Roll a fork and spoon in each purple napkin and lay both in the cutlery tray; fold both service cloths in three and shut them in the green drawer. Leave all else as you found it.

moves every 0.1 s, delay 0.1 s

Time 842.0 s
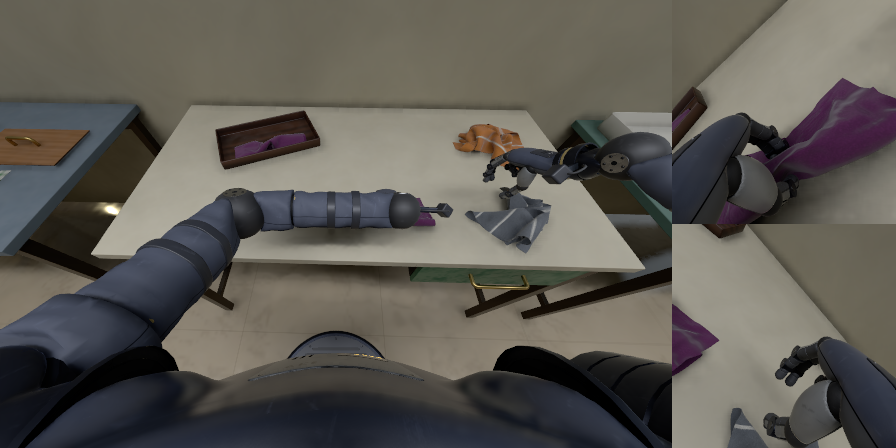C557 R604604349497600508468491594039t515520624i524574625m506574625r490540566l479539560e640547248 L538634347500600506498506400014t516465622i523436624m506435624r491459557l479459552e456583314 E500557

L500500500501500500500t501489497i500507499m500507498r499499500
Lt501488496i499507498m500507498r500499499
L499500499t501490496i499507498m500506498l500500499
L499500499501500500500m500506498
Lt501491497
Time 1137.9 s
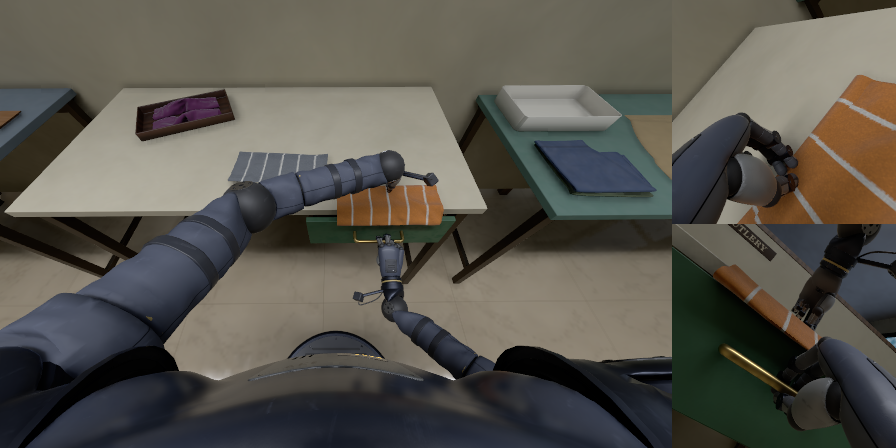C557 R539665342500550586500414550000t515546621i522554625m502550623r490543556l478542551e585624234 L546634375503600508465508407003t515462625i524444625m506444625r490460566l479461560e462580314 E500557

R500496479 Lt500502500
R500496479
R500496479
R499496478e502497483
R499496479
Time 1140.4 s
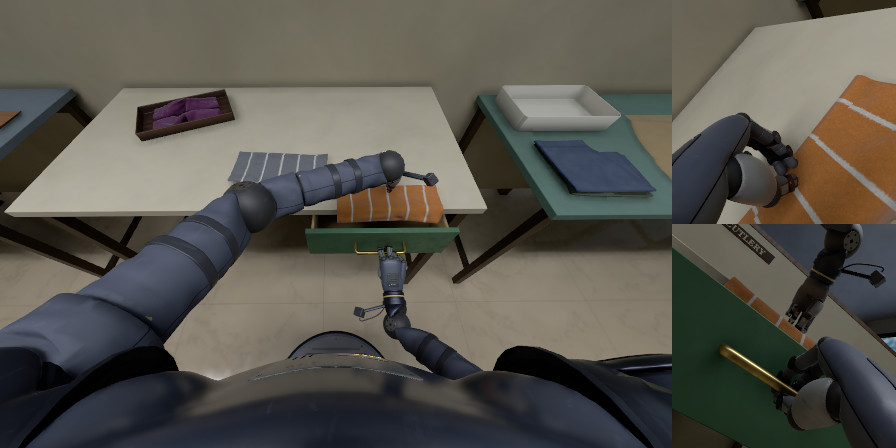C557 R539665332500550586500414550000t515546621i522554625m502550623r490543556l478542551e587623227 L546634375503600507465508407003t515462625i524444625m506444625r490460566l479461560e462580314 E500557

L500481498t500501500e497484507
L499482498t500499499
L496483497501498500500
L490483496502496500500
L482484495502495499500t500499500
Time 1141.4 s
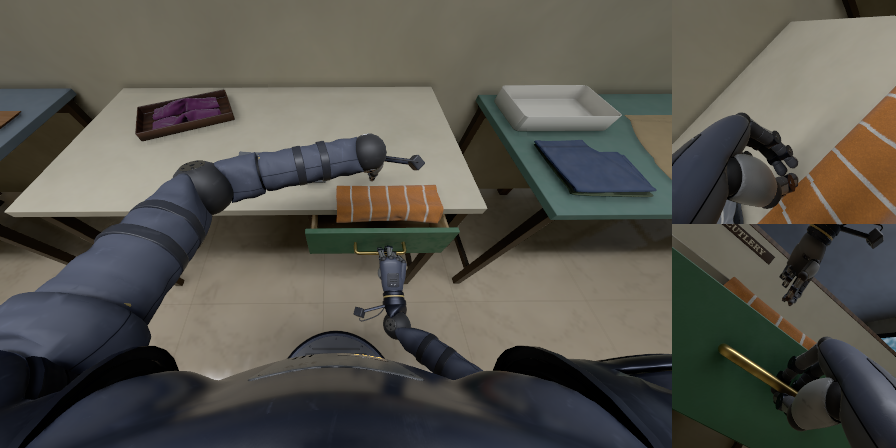C557 R539665332500550586500414550000t515546621i522554625m502550623r490543556l478542551e587623227 L526618372503599512478513403003t515462624i524444625m506444625r490460566l479461560e444572319 E500557

L470493493e474505495
L491497496
hold
hold
hold
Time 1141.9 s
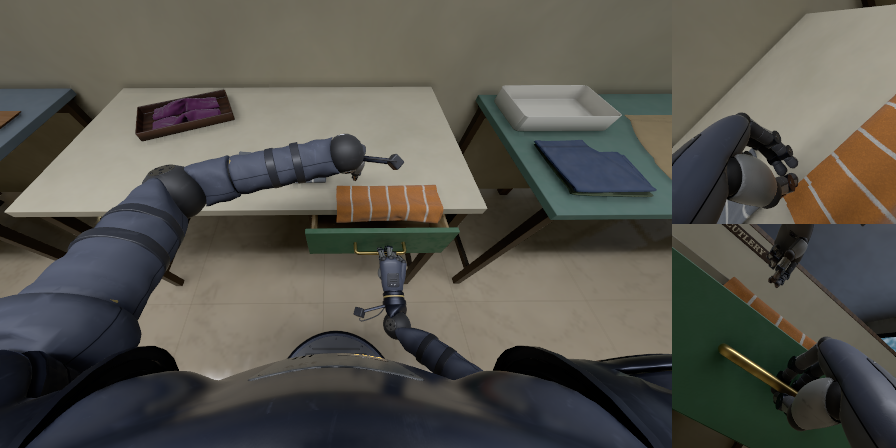C557 R539665332500550586500414550000t515546621i522554625m502550623r490543556l478542551e587623227 L516615371503599513481514403003t515462624i524444625m506444625r490460566l479461560e431573317 E500557

hold
L500498497
L500497496
hold
hold
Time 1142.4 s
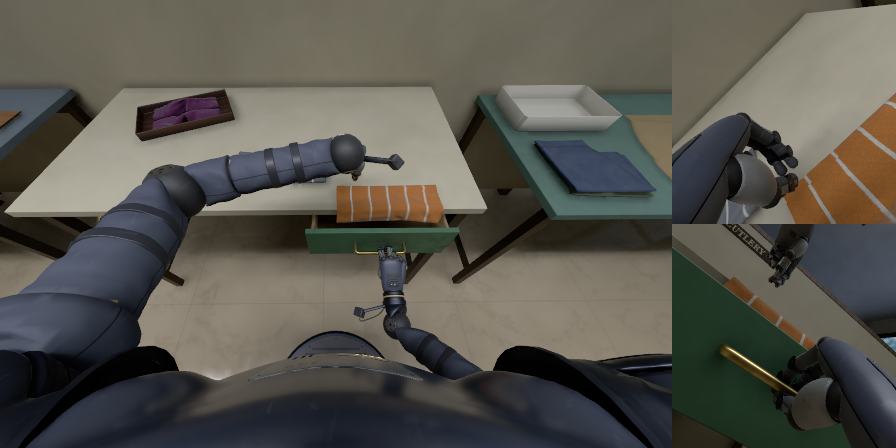C557 R539665332500550586500414550000t515546621i522554625m502550623r490543556l478542551e587623227 L516615370503599513481514403003t515462624i524444625m506444625r490460566l479461560e432573317 E500557

hold
B495500500
B482500500
B466500500
R499495486 B455500500
B452500500
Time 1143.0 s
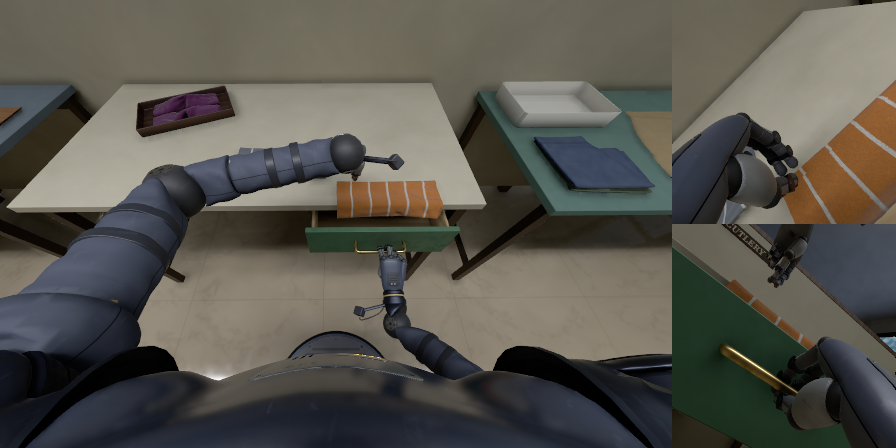C558 R539665331500551586501414551000t515546621i522554625m502550623r490543556l478542551e587623223 L516616369503599512481512403003t515462624i524444625m506444625r490460566l479461560e432573314 E500557

B456500501
B466500501
B483500500
hold
hold
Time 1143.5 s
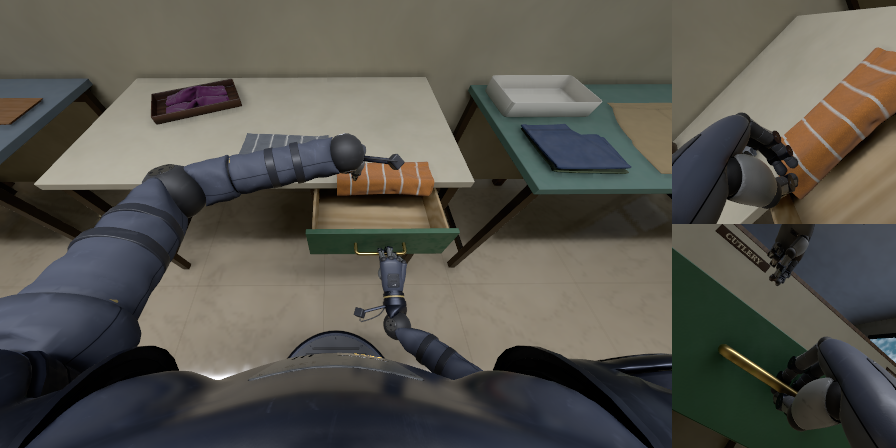C557 R539665333500550586500414550000t515545621i522553624m502549623r490543556l478542551e587623228 L516615371503599514481514403003t515462624i524444625m506444625r490460566l479461560e431573319 E500557

Rm503492495
Rm503494496
Rm501493495
Rt503526486m498491495
hold
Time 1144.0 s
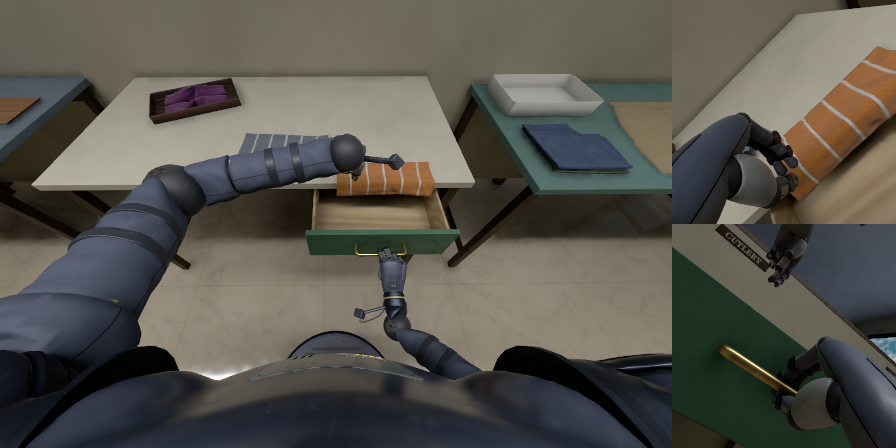C557 R539665331500550586500414550000t516545621i522553624m507548622r490543556l478542551e587623227 L516615371503599513481514403003t515462624i524444625m506444625r490460566l479461560e431573318 E500557

hold
hold
R500499493
R500499488
R499498483i498484493
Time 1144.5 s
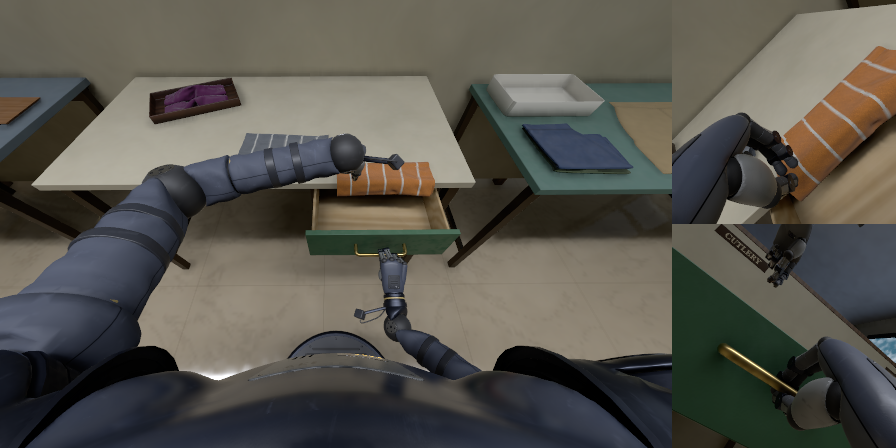C557 R540665331500550587500413550000t517546622i522554625m507549623r490543556l478542551e587623226 L516615371503599513481514403003t515462624i524444625m506444625r490460566l479461560e432573318 E500557

R499497478i497483493
R498497476t502526486m498489493
R498497477t502526486
R499497478i500481492
R500496479m501489493
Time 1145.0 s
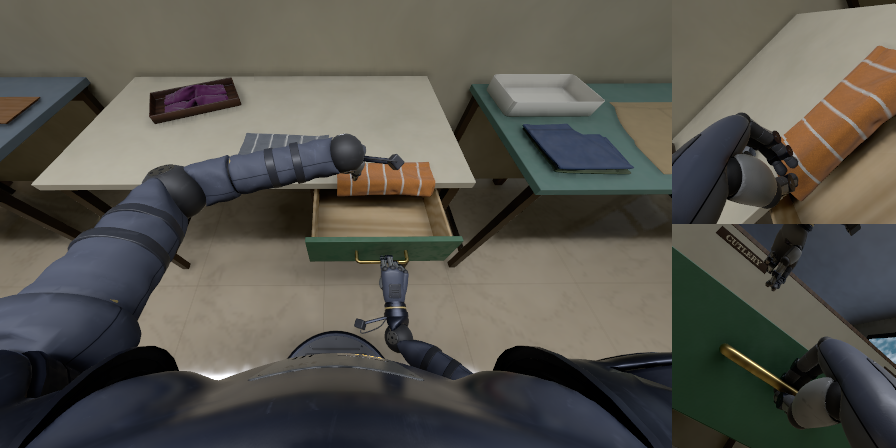C557 R539665324500550586500414550000t514546622i517555625m504549623r490543556l478542551e589621222 L516615370503599513481514403003t515462624i524444625m506444625r490460566l479461560e432573317 E500557

R500496478
R499496478
R499496478
R499496478
R499496483
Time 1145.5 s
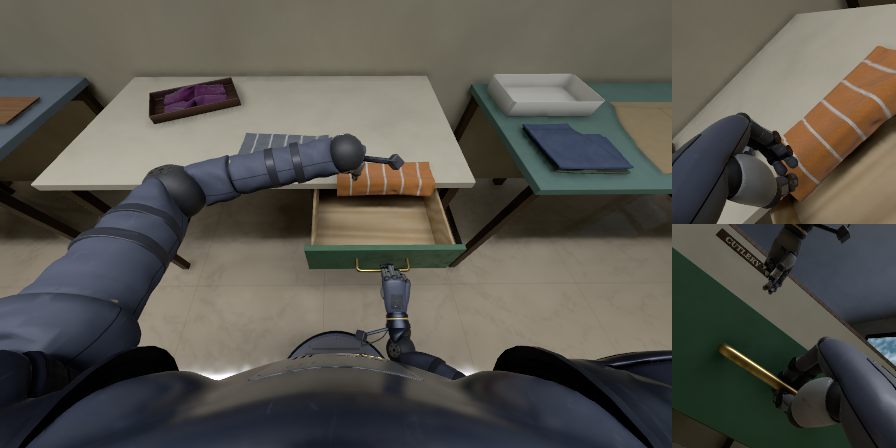C557 R540665316500550586501414550000t516546622i521555626m505549623r490543556l478542551e590620218 L516615370503599513481513403003t515462624i524444625m506444625r490460566l479461560e432573317 E500557

hold
hold
R499496487
R499496483
R499496480
R499496480
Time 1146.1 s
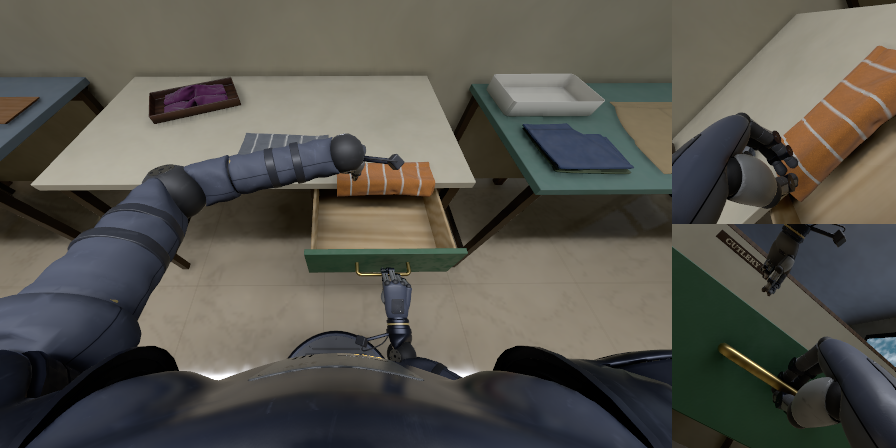C557 R540665313500550586500414550000t516546622i521555626m505549623r490543556l478542551e591619216 L516615370503599513481513403003t515462624i524444625m506444625r490460566l479461560e432573317 E500557

R499496481
R498496482
R498496481
R499496481
R499496481
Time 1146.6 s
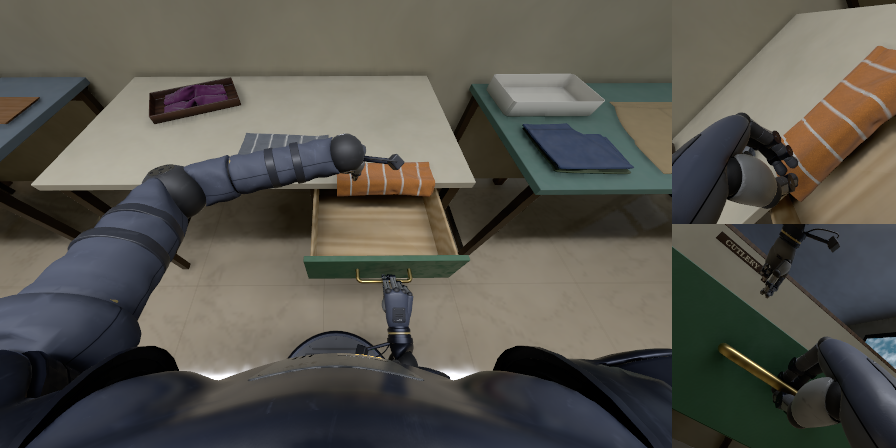C557 R539665308500550586501414550000t516546622i521555626m505549623r490543556l478542551e592617213 L516615370503599513481513403003t515462624i524444625m506444625r490460566l479461560e432573317 E500557

R498496481
hold
R499496489
hold
hold
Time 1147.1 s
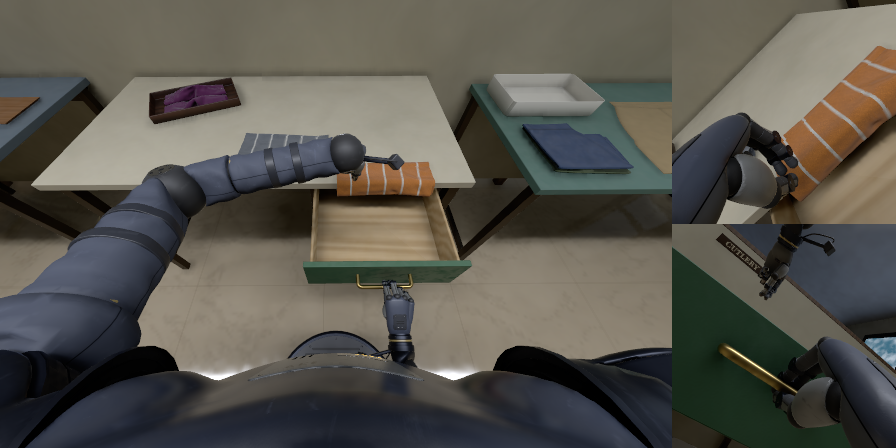C557 R540665304500550586501414550000t516546622i521555626m505549623r490543556l478542551e592616211 L516615370503599513481513403003t515462624i524444625m506444625r490460566l479461560e432573317 E500557

R499497494
R499498497t502520490i499484494m500492495
R499498497t501507497i500495498m500497498
R499498497t500499500i500501500m500501500
Rt500498500i499502500m500503500
Rt500497500i499503500m500504500
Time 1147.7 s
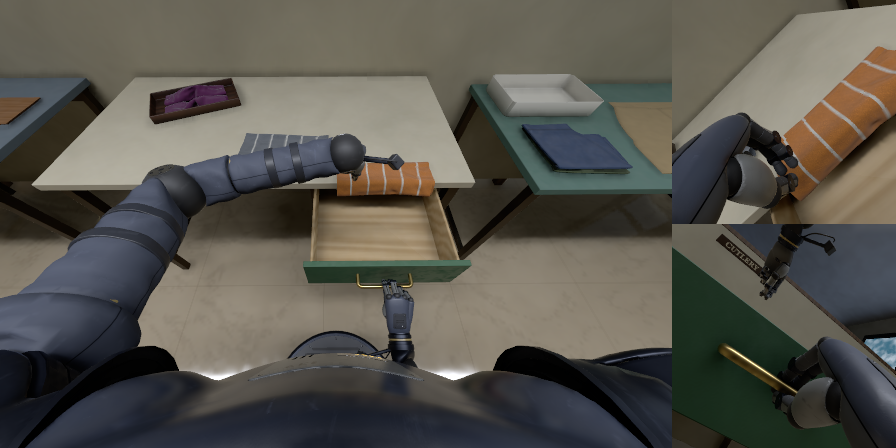C557 R539665305500550587500413550000t516545622i522555626m505549623r490543556l478542551e592617213 L516615371503599513481514403003t515462624i524444625m506444625r490460566l479461560e432573318 E500557

R500499498t500497500i499504500m500504500
Rt499485501i500511500m500514501r500498503l501498502
Rt499477501i501515499m501520500r500499503l501498506
Rt499481502i502513500m501520501r500498506l500500504
Rt500490501i502507500m501510501r500499503l500500503
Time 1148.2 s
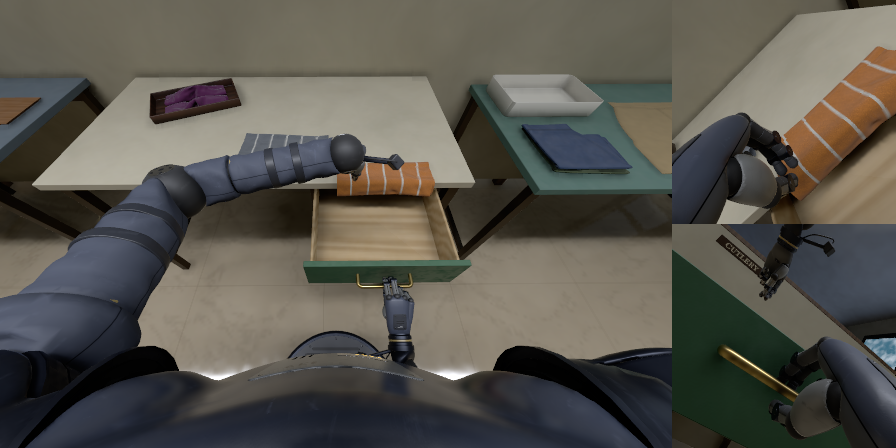C557 R539665305500550587500413550021t515530623i521567626m505565624r490542558l479540554e593616212 L516615371503599514481514403003t515462624i524444625m506444625r490460566l479461560e432573318 E500557

Ri502503500m501502501r500500502l500500502
Rr500500502
Rl500500502
Rr500500502
Rr500500502
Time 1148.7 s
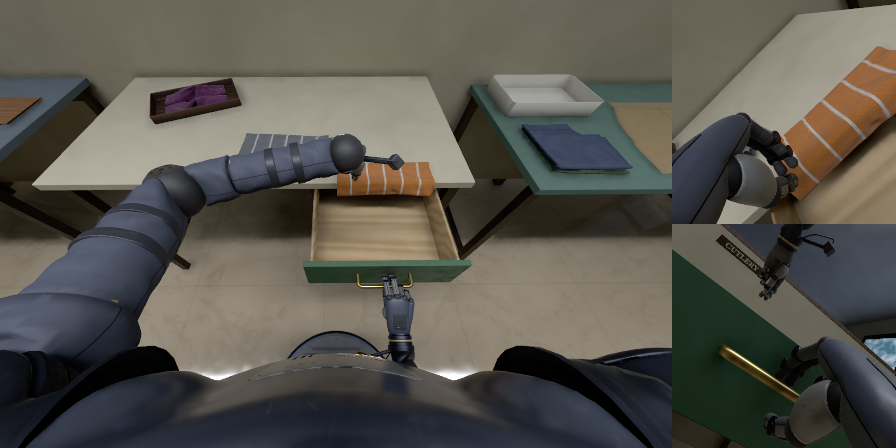C557 R539665305500550587500413550040t515520624i524575625m506574625r490541563l478540558e593616212 L516615371503599513481514403003t515462624i524444625m506444625r490460566l479461560e432573318 E500557

R500500499l501500501
hold
R500499499r500499501
R500499498t500497500i500503500m500503500l500499501
R500498495498500500500
R501496492496499500500t500497500i500502500e504493489
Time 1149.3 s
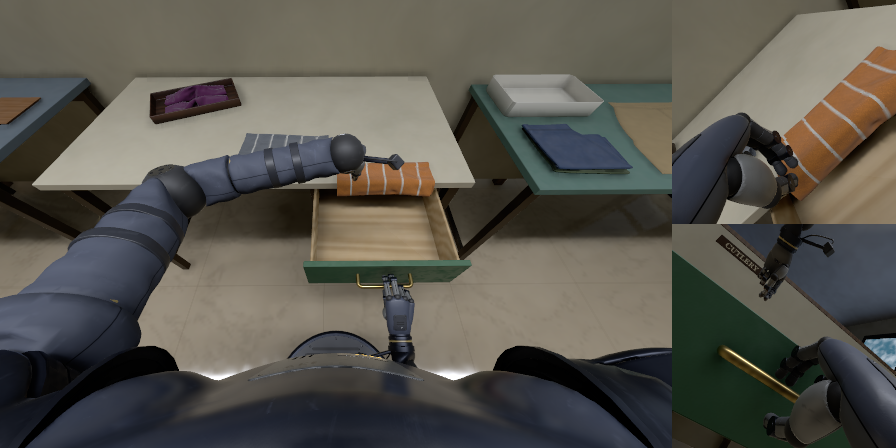C557 R540665304500550587500413550041t515519624i524575625m506575625r490540566l479539559e593616212 L516615371503599514481514403003t515462624i524444625m506444625r490460566l479461560e432573318 E500557

R502493490495499499500e508490487
R502490489494498499500t500505500i500496500m500496500e511488488
R503487492495498500500t500506500i500490500m500495500
R504484496497498500500i500495500m500495500
R506480499498498500500t500504500i500495500m500495500
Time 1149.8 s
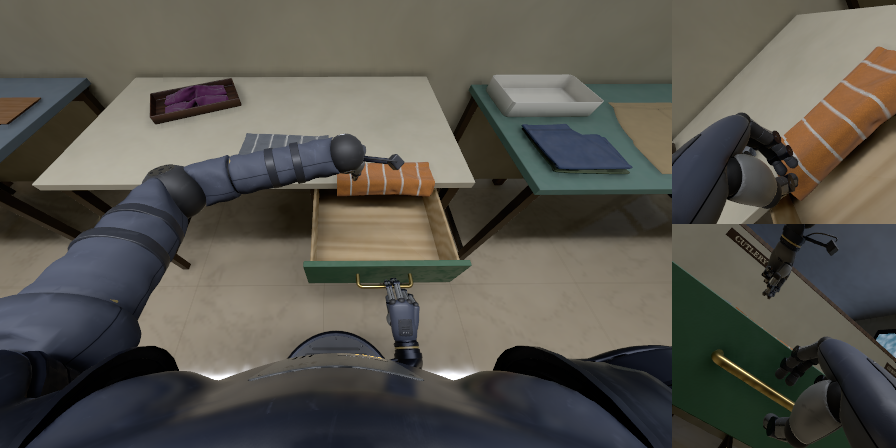C557 R540661299498558582498418558038t515520624i524573625m506574625r490540566l478539560e597611206 L516615371503599514481514403003t515462624i524444625m506444625r490460566l479461560e432573318 E500557

R507476501499498500500t500504500m500495500
R509473502499498500500t500502500m500499500
R511470503499498500500t501513497i499493498m500494498r500500498l501501498
R512471504499498500500t500504499i500497499m500497499r499500500l500500499
R512473505499498500500t501510498i500495499m500494499r500501498l500500498
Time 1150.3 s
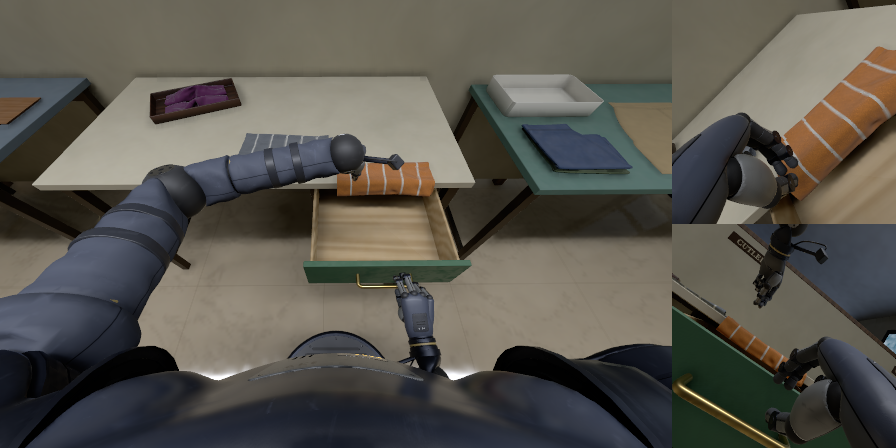C557 R545647300495561579496420560024t515527624i523566625m506568625r490540565l479539559e607602204 L516615371503599514481514403003t515462624i524444625m506444625r490460566l479461560e432573318 E500557

R513477506498498500500t499499501i501499501m500497501r500500501l500500501
R514480508497499500500t499499501i500499501m500497501
R514482514495499499500t499499502i500498501m500497501
R515485519494498499500t500502501i500496500m500496500
R516486525493498499500t500504500i500495500m500495500
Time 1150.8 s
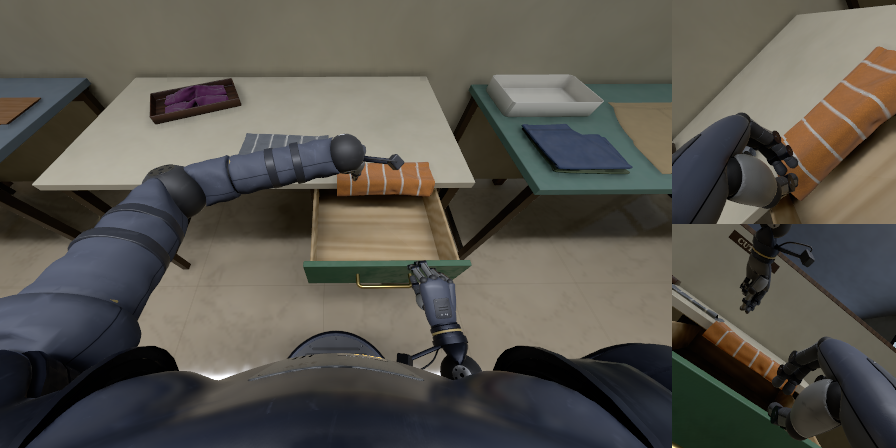C557 R552635304493565575493424565015t515531624i524562625m506562625r490540566l478539559e617593207 L516615371503599514481514403003t515462624i524444625m506444625r490460566l479461560e432573318 E500557

R516486531493499499500t500505500i500495500m500496500
R517487537493499499500t501511497i499495499m500495498r500500499l500500499
R518488541493498499500t500502500i500498500m500499500r500500501l501500500e519488537
R519490544493498499500t501507498i499496499m500496499r500500499l500500499e519486542
R520492546493499499500t501514494i499492497m499493497r500500497l500500498e515487541
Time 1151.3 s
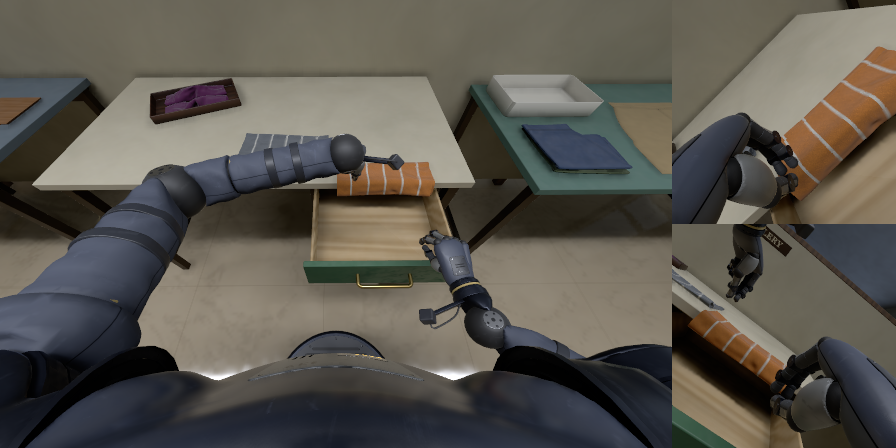C557 R562628322491575566489434574000t516541623i523555625m506555624r490540565l479539559e627586221 L516615371503599514481514403003t515462624i524444625m506444625r490460566l479461560e432573318 E500557

R519494547493499499500t499498501i500501501m500501501r500500501l500500501e510489539
R518495544494499499500t499494502i501503501r500500502e506491534
R511497526r500500502e503494520
R504499507499500501500e501497506
R500500499
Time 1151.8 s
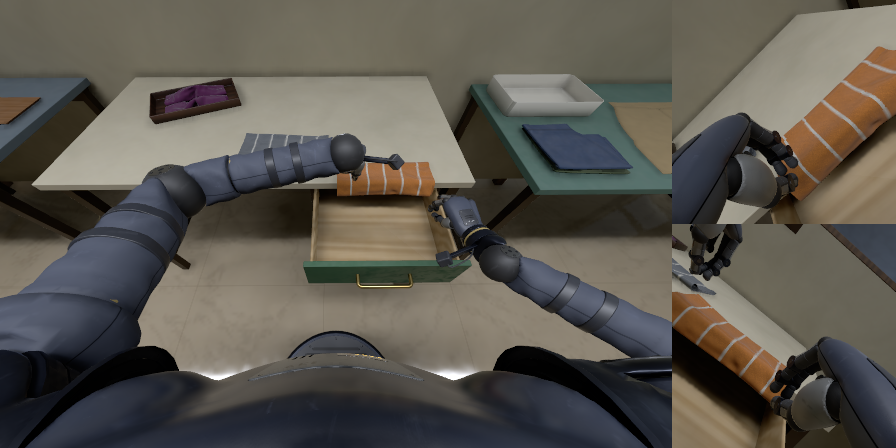C557 R571625344491582557487442580001t515539624i524556625m506555625r490540566l479539560e633581239 L516615371503599513481514403003t515462624i524444625m506444625r490460566l479461560e432573318 E500557

hold
B501500500
B510500500
B524500500
B535500499
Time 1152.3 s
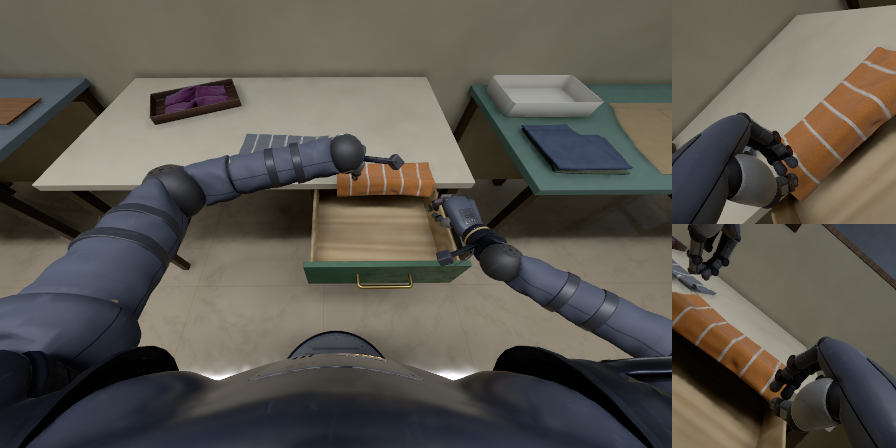C557 R571625344491581557487442580003t515538624i524556625m506556626r490540566l479539560e633581241 L516614371503599514481514403003t515462624i524444625m506444625r490460566l479461560e432573319 E500557

B536500499
B526500500
B511500500
hold
hold
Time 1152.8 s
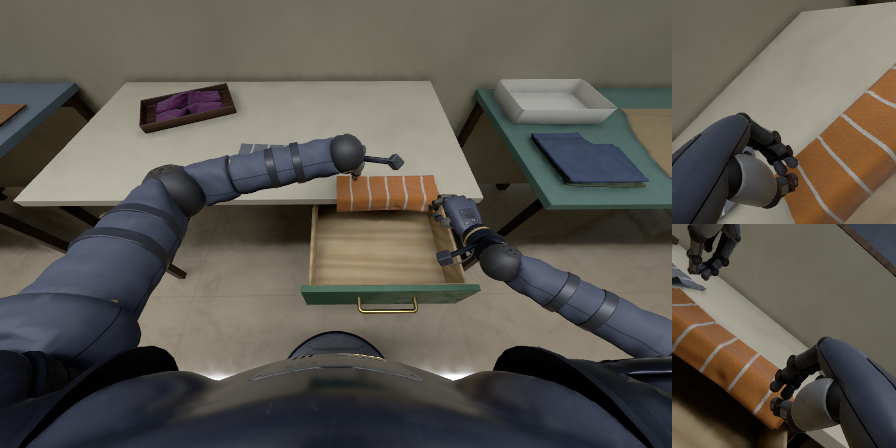C558 R571626343491582556487443581003t515538624i524556625m506556626r490540566l479539560e633581236 L516616370503599512481513403003t515462624i524444625m506444625r490460566l479461560e432573315 E500557

hold
hold
hold
hold
hold
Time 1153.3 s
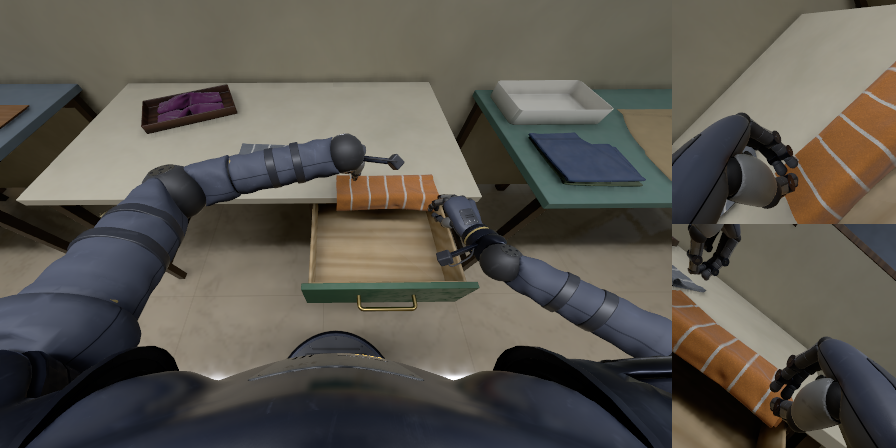C557 R571625344491582557487442581003t515538624i524556625m506556626r490540566l479539560e633581239 L516615370503599513481513403003t515462624i524444625m506444625r490460566l479461560e432573317 E500557

hold
hold
R502501520495500499500 L497505505499500500500
R504500537490501498500 L495508508499499500500
R504499542488501498500 L494510510499499500500
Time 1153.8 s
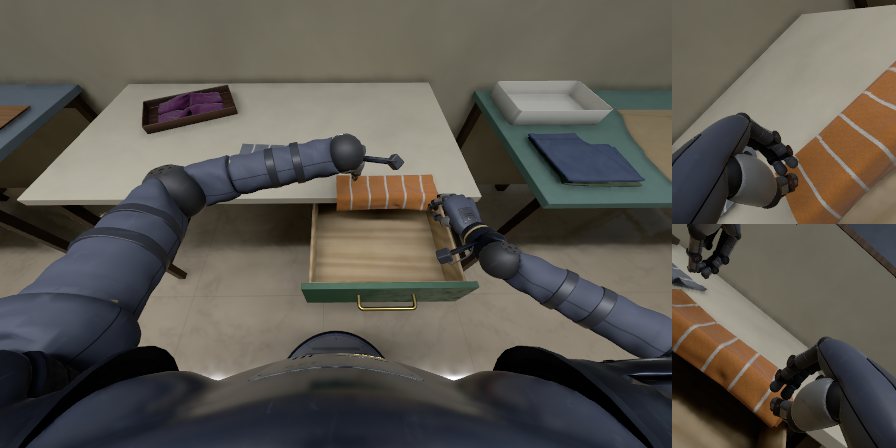C557 R572625347491583555487445582003t515538624i524556625m506556626r490540566l479539560e632581243 L516615371503599513481513403003t515462624i524444625m506444625r490460566l479461560e431573318 E500557

R503500539488501498500 L494510509498499500500
R503499535488501499500 L495510507
R503499532488501499500 L496509506499499500500
R503500529489500498500 L496509506499499501500
R502501526489500498500 L497509506498499500500
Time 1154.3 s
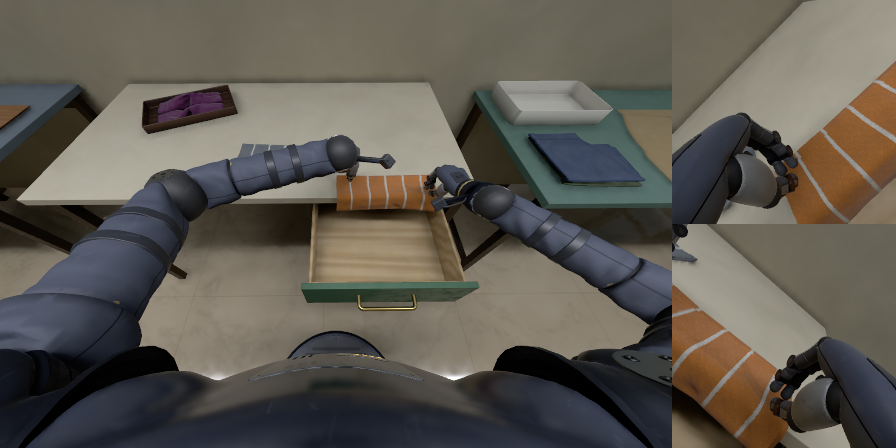C557 R574626367495594534487466593003t515538624i524556625m506556626r490540566l479539560e628581264 L513621376502599510483511402003t515462624i524444625m506444625r490460566l479461560e431575318 E500557

R502502522489501498500 L497510505498499500500
R501502518489501498500 L498509503
R500502512488501499500 L499509502499500500500
R500503508489501499500 L499509501499499500500
R500504504494500499500 L499509501499499500500
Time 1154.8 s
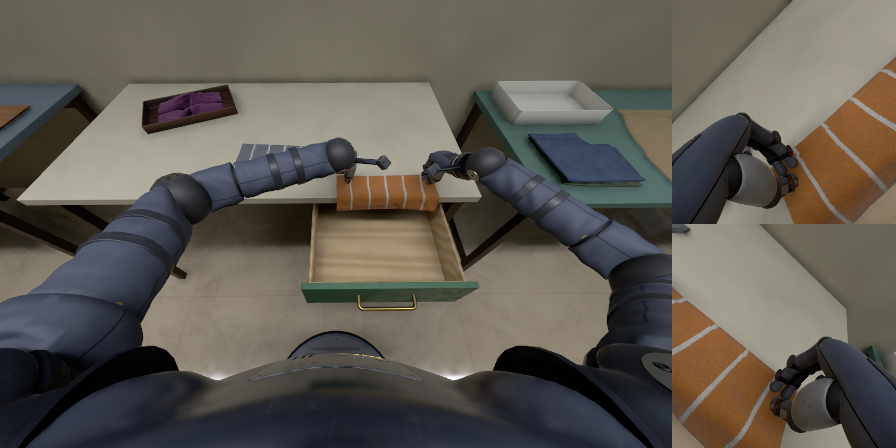C557 R575627378498599512487488598003t515538624i524556625m506556626r490540566l479539560e622580279 L512626378502600508484508402003t515462624i524444625m506444625r490460566l479461560e433577317 E500557

R500505501498500499500 L500509500
R500508499 L500509499
R500510499 L500509499
R500511500e500501500 L500509500e501501500
R500511500 L500509500
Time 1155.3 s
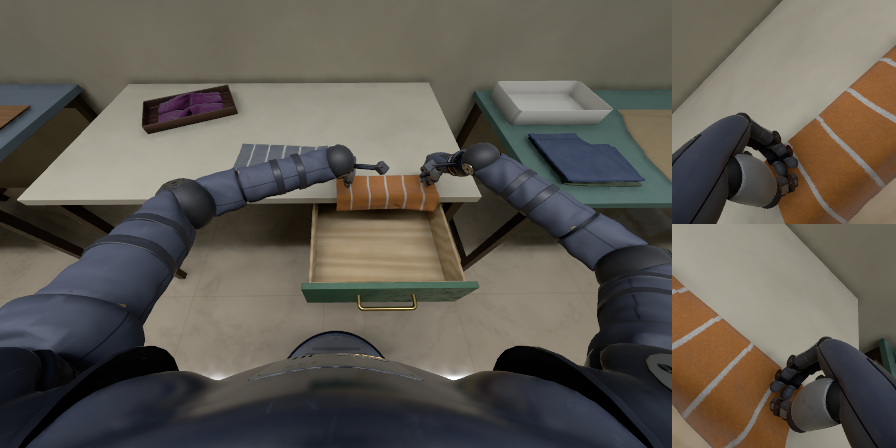C557 R575631379499600506488494599003t515538624i524556625m506556626r490540566l479539560e620581282 L511632378502600507485507401003t515462624i524444625m506444625r490460566l479461560e433579316 E500557

hold
R500502499 L500502500
hold
R500501500
Lt500501500
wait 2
R500501503t501499501 L500500503t500501501
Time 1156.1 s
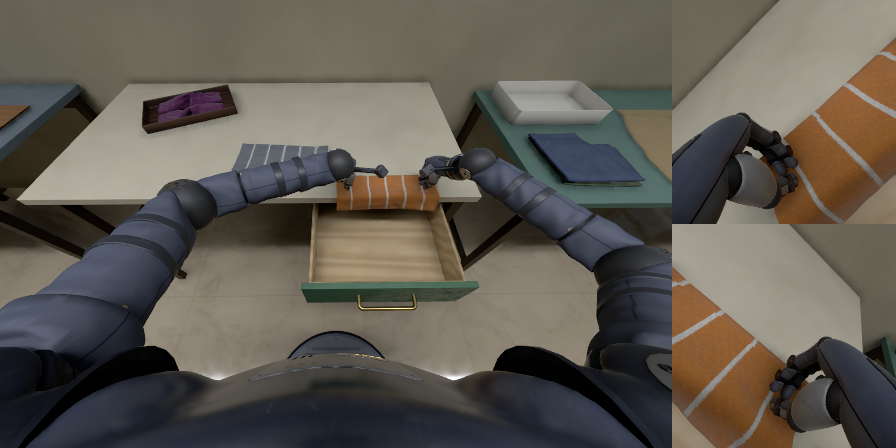C557 R575634379499600507488493599002t515538624i524556625m506556626r490540566l479539560e620581282 L512634378502600507485507401003t515462624i524444625m506444625r490460566l479461560e434579316 E500557

R500501506 L499500506
R499501508t501499501 L499500507
R499501508 L500501507
R500502508 L500501507
R500502508t500501499 L500501506
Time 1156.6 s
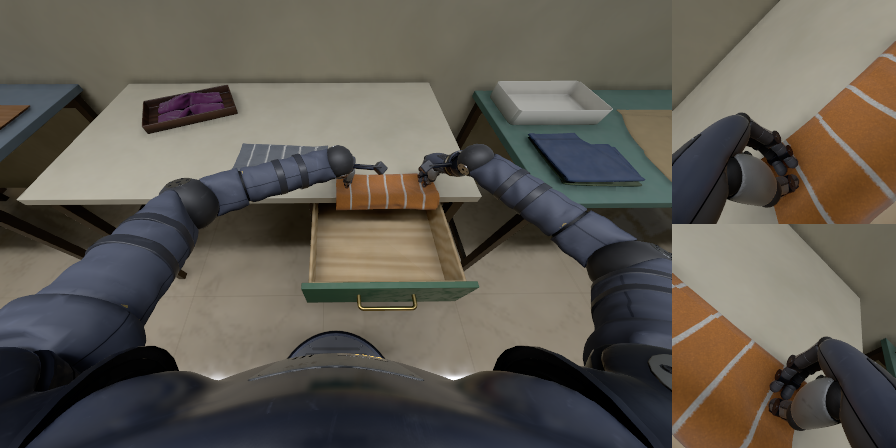C557 R575633382499600506488494599004t515537625i524556625m506556626r490540566l479539560e618582284 L511634381501600507485507401004t515463625i524444625m506444625r490460566l479461560e435579317 E500557

R500502508 L500501507t500499499
R500502508 L500501507
R500501508 L500501507t500499499
R500501507t499501500 L500500506
R500501505 L500500504t500499500
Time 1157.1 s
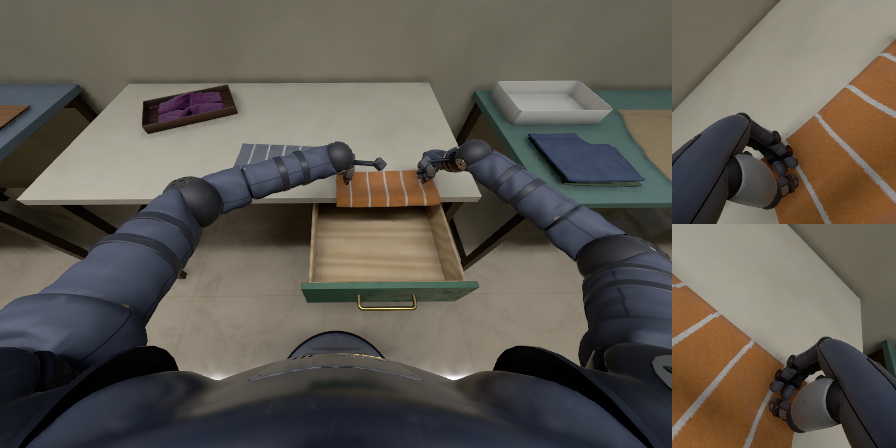C557 R575634386499600506488494599003t516537624i524556625m506556626r490540566l479539560e616582287 L511634385501600507485507401003t515462624i524444625m506444625r490460566l479461560e437579317 E500557

hold
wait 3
L500501500
L500502501
Rt500501499 L500502502
L500502502
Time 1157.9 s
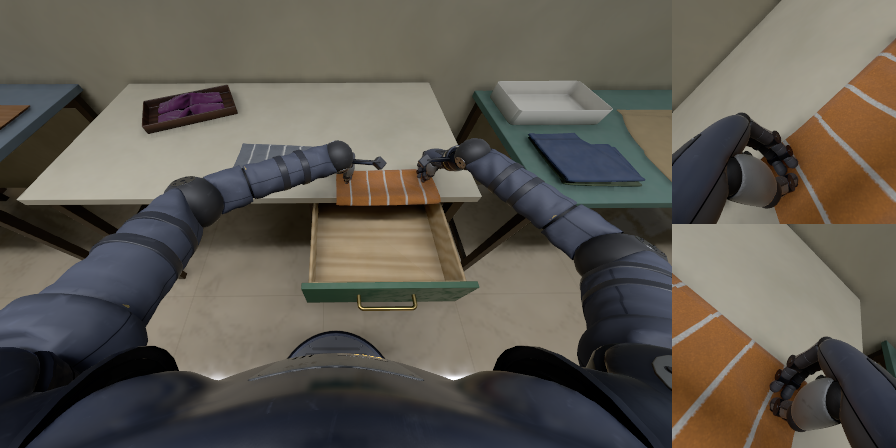C557 R575634387499600506488493599003t515538624i524556625m506556626r490540566l479539560e615582288 L511634386502600507485507401003t515462624i524444625m506444625r490460566l479461560e437579317 E500557

hold
hold
R500493500501500500500t500496500i500503500m500504500 L500495500501500500500t500504500i500497500m500496500
R500486499502500500500m500505500 L500488499502500500500t500505500
R500484498503500501500t500496501m500503500 L500485498502500500500
